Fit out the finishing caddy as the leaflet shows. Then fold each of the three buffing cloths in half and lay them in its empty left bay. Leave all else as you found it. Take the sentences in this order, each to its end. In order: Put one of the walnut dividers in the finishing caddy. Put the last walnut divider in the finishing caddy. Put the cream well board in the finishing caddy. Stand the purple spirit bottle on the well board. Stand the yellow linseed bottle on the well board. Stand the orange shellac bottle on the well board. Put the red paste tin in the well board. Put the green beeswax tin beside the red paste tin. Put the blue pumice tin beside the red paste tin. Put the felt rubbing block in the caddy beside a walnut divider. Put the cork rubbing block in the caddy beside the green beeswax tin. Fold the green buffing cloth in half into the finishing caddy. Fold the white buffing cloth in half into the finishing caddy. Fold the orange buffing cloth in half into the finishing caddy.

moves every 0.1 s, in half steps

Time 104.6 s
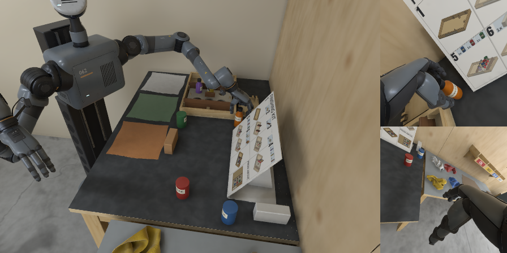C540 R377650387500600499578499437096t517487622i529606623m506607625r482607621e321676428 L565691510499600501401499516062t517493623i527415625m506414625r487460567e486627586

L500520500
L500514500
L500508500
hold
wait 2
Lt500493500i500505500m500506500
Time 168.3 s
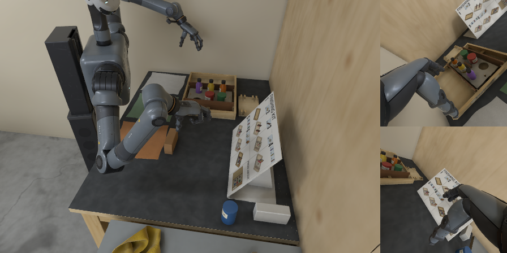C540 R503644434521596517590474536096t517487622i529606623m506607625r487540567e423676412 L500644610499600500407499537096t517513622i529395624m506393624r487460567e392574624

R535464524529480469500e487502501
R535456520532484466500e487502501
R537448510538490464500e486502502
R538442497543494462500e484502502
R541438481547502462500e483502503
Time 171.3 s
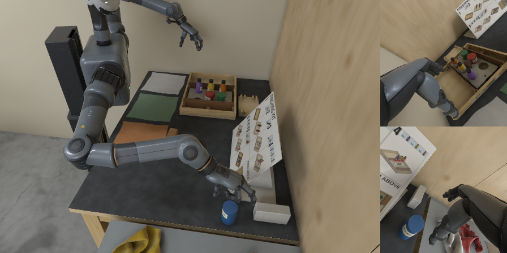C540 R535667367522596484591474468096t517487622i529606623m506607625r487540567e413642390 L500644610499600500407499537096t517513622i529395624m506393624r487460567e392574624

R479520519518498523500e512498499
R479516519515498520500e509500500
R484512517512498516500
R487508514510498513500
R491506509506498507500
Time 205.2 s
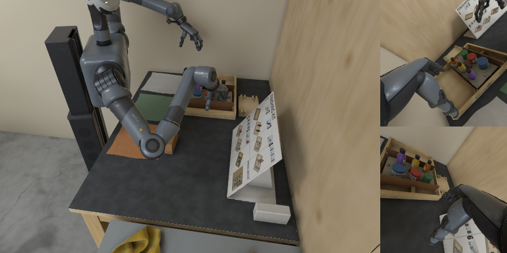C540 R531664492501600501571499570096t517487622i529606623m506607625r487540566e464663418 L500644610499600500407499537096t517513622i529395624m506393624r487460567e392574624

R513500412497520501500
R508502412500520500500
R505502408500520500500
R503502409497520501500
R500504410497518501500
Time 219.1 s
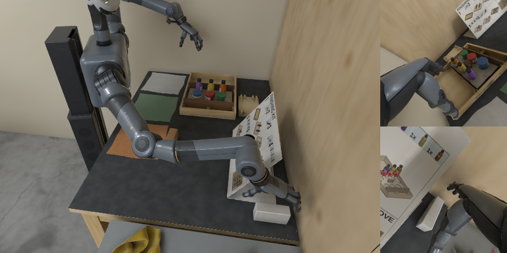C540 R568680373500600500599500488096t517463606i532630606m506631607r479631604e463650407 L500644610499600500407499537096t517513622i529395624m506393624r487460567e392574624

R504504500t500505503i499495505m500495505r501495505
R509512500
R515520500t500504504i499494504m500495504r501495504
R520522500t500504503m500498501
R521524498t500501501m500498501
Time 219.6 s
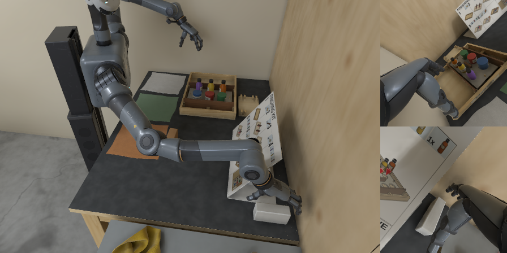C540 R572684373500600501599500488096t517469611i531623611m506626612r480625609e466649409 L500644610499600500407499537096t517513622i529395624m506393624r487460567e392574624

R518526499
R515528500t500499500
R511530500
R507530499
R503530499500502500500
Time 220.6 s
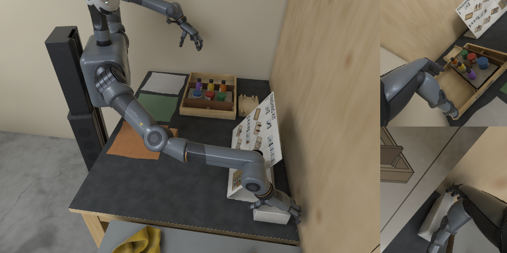C540 R575698373500600501599500487096t517469611i531623612m506625613r480625609e471649414 L500644610499600500407499537096t517513622i529395624m506393624r487460567e392574624

hold
Rt500501500
hold
hold
hold
Rt500501501
hold
hold
hold
hold
hold
Rt500501501
hold
hold
hold
hold
hold
hold
hold
Rt501501500
hold
hold
hold
Rt500501501
hold
hold
Rt500501501
hold
hold
hold
hold
hold
hold
hold
hold
hold
hold
hold
hold
hold
hold
Rt500501500
Rt500501500
Rt500501500
hold
hold
hold
Rt500500501
hold
hold
hold
Rt500501500
hold
hold
hold
Rt500501501
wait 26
Rt501500499
hold
Rt500501500
Rt500501501
hold
Rt500501501
Rt500501501
hold
hold
hold
hold
hold
hold
hold
hold
hold
hold
hold
hold
hold
hold
hold
hold
hold
hold
hold
hold
hold
hold
hold
hold
R500490500
R500478500
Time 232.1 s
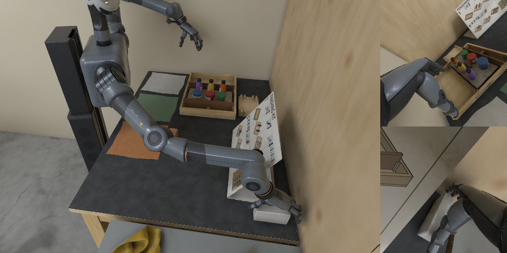C540 R575697373500600501599500487096t517469611i531623612m506625613r480625609e471649414 L500644610499600500407499537096t517513622i529395624m506393624r487460567e392574624

R498462499498498499500
R495450496t500499500
R487450490496494500500
R480456485494488499500
R479464482494488499500
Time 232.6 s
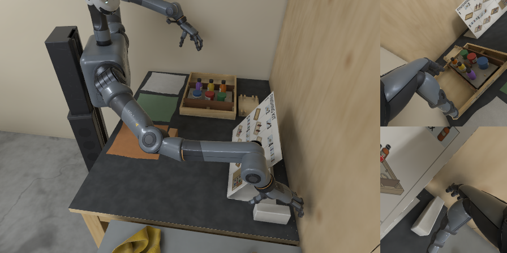C540 R572684370501600496600499493096t517469612i531623612m506625613r480625609e468648410 L500644610499600500407499537096t517513622i529395624m506393624r487460567e392574624

R480474485494490499500
R484482486496492500500
R490488493497494501500
R495492498
hold
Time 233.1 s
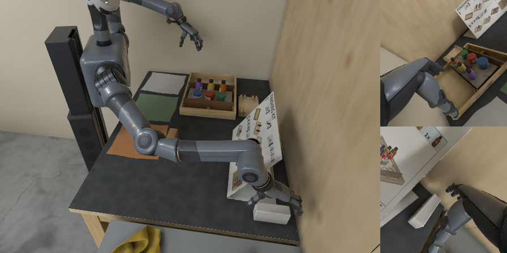C540 R569680368501600493600499498096t517469611i531623612m506625613r480625609e465647407 L500644610499600500407499537096t517513622i529395624m506393624r487460567e392574624

hold
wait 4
Rt500502501i500498502m500494502r500499501
Rt500507505i499493507m500468505r502484505
Rt500512508i499488509m500434488r505440500
Rt500515509i498484510m500432470r506424475
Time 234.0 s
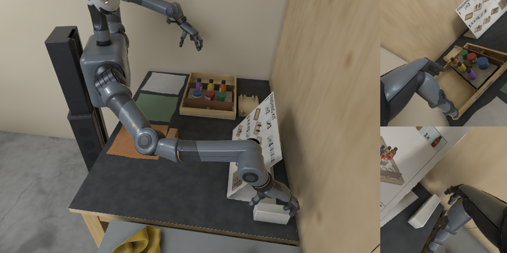C540 R569680368501600493600499498096t517475616i530617617m506590616r482602615e465647407 L500644610499600500407499537096t517513622i529395624m506393624r487460567e392574624

Rt500512505m500455463r505438453
Rt500507503
Rr500493479
Rm500498493r500499494
Rr500500497
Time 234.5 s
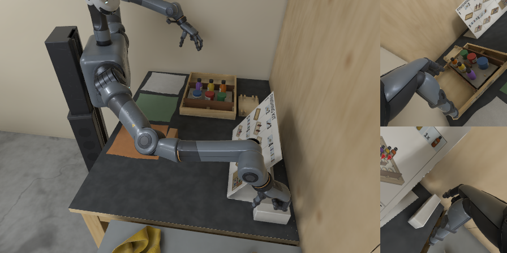C540 R569680368501600493600499498072t517487622i529605624m506545579r487540568e465647407 L500644610499600500407499537096t517513622i529395624m506393624r487460567e392574624

hold
Rr500500499
hold
Rt500501500i500499500
R500500500498498499500t500506502i500494501
R498500499496494498500t500512502i499489501
R498500499494490499500t499514501i499490500
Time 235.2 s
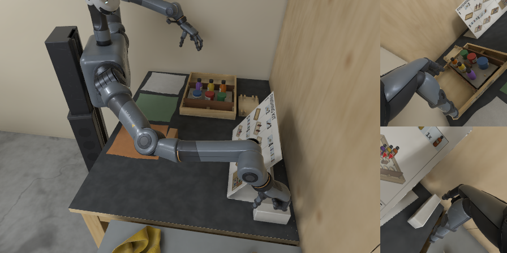C540 R569681367501600492600499500061t517493624i528597626m506544575r487540567e465647407 L500644610499600500407499537096t517513622i529395624m506393624r487460567e392574624

R498500499492484499500t499511500i499493499
R496500500491480496500t500509499i500493499
R494502499489476495500t500502500i500497500
R494502499486474496500t500511500i499488500m500500497r500500498
R496502500486472496500t500502500i500498500m500499500r500501500
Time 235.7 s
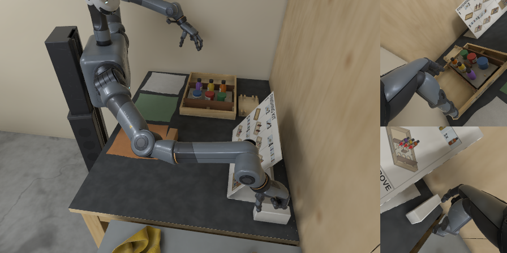C540 R568681367507598483598497520042t517506624i527586625m506544574r487540566e462648405 L500644610499600500407499537096t517513622i529395624m506393624r487460567e392574624

R496502500486472496500t500508500i499494500m500500499r500500499
R494500499486472496500t500497500i500503500m500500502r500500501
R494500499486474496500
R495502498486474496500m500500501
R495502498487472494500
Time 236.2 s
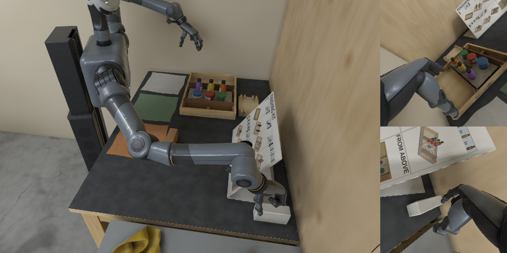C540 R567681366516595472589498545040t517508624i527584625m506544575r487540566e459648404 L500644610499600500407499537096t517513622i529395624m506393624r487460567e392574624

R496502500488472493500
R495504502486474492500
R496504505486474492500
R498504505489474491500
R498504505490476487500
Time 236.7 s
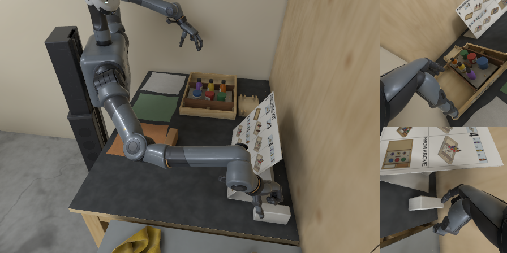C540 R566682367532589467575498566040t517507624i527584625m506544575r487540566e456650402 L500644610499600500407499537096t517513622i529395624m506393624r487460567e392574624

R498508505490476487500
R499508506490474487500
R499506506491474485500
R499506506489474484500
R501506507489474484500
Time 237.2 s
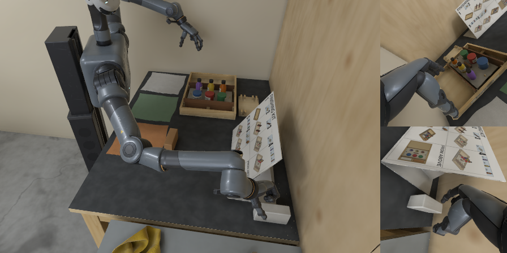C540 R567683368549581468559496581040t517507624i527584625m506544575r487540566e453653402 L500644610499600500407499537096t517513622i529395624m506393624r487460567e392574624

R499508506491476485500
R499508506491476485500
R499508506491474485500
R501506507491474485500
R501506507491476485500
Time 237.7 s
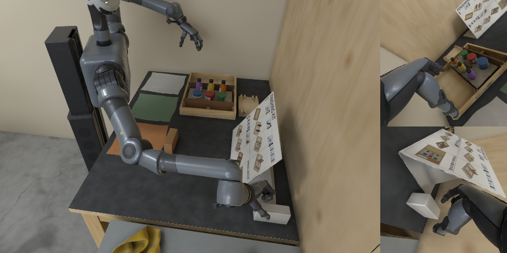C540 R567685371568569476535497594040t517507624i527584625m506544575r487540566e453654403 L500644610499600500407499537096t517513622i529395624m506393624r487460567e392574624

R500506504490480487500
R500504504491482490500
R500504504495484491500
R501504503497488492500
R499502502496490494500
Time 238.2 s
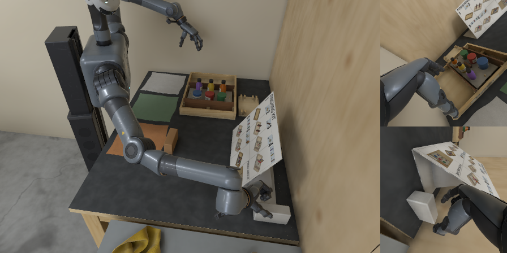C540 R568686372578560484519501598040t517507624i527584625m506544575r487540566e455654404 L500644610499600500407499537096t517513622i529395624m506393624r487460567e392574624

R499500502497492497500
R500500500
hold
hold
hold
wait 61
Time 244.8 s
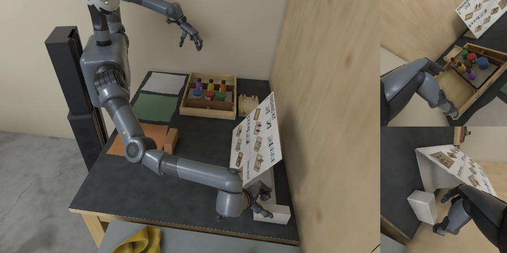C540 R568686372580559486516502599040t517507624i527584625m506544575r487540566e456654405 L500644610499600500407499537096t517513622i529395624m506393624r487460567e392574624

R505504502t500502500i500499500
R511508505501498498500t501505500i500495500m500500499
R517512505t500501500i500499500m500500499
R519516506501498498500t500505500i500495500
R518522504501500498500t500499500i500501500m500500501
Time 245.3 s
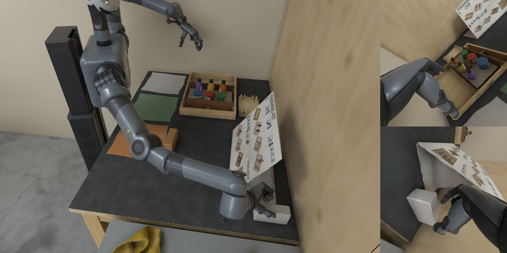C540 R572689373581558488515501599035t517511624i527581625m506544574r487540566e461652407 L500644610499600500407499537096t517513622i529395624m506393624r487460567e392574624

R514524502501500498500m500500501
R511522500
R509520500
R504516500
R502512501
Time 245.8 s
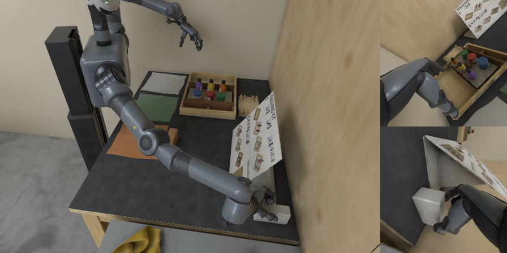C540 R574695374581557488515501599037t517510624i527582625m506544575r487540566e467648410 L500644610499600500407499537096t517513622i529395624m506393624r487460567e392574624

hold
hold
R501500498
hold
hold
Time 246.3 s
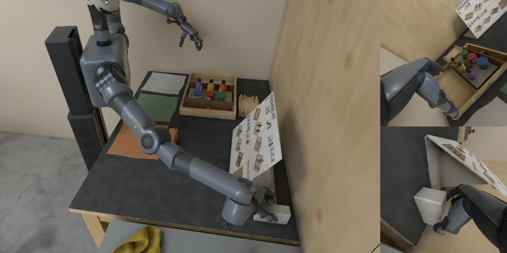C540 R574695373581557488515501599037t517510624i527582625m506544575r487540566e469647410 L500644610499600500407499537096t517513622i529395624m506393624r487460567e392574624

hold
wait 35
Rt500505500i500495500
Rt500510500i499490500
Rt500511500i499489500
Rt500510500i500494500
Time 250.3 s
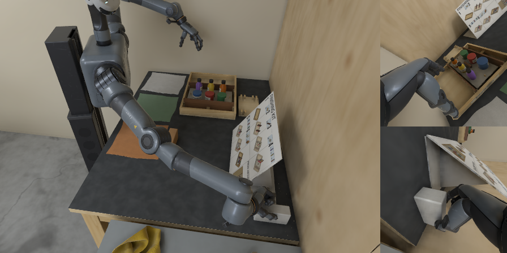C540 R574695373581557488515501599025t517517624i526574625m506544575r487540566e469647410 L500644610499600500407499537096t517513622i529395624m506393624r487460567e392574624

Rt500498499i500497499
Rt500505498i499489497m500500498r500500499
Rt501513497i498481495m500500497r500500497
Rt502520496i499480494
Rt502520496m500500497r500500497
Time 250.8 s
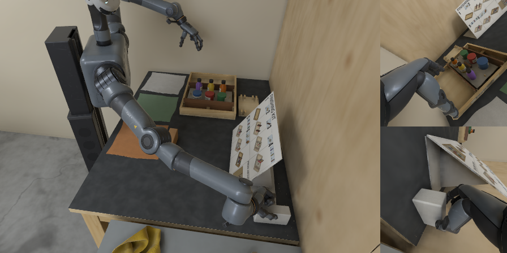C540 R574696373581557488515501599021t516518623i526569624m506544572r487540564e469647410 L500644610499600500407499537096t517513622i529395624m506393624r487460567e392574624

Rt503524495i498480494m500500497r500500497
Rt504523495m500500497r500500497
Rm500500497r500500497
Rm500500497r500500497
Rt505520496m500500497
Ri498480494m500500497r500501498
